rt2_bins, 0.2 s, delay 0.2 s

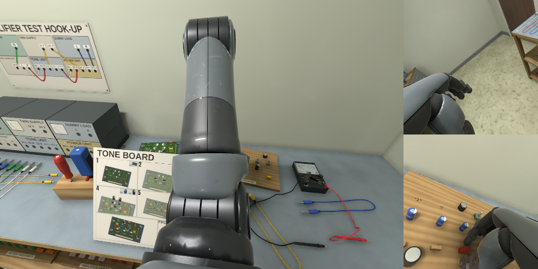R -18 -642 32, 0 -5 -100, -59 -80 4, 7, tips 17 30 124, 25 63 125, 6 44 75, -13 40 67. L 556 241 384, 0 0 -100, -100 0 0, 96, tips 17 13 122, 29 -106 123, 6 -107 125, -18 -107 121. Base. Head -83 35. Camera 61 -88 608, 10 -81 -58, -99 -12 0

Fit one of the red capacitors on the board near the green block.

0 128 128 127 128 128 128 255 128 130 128 128 125 128 128 128 128 128 128 128 128 128 128 128 128 128 0 128 128 128 128 128 128 128 128 128 128 128 128 128 128 128 128 128
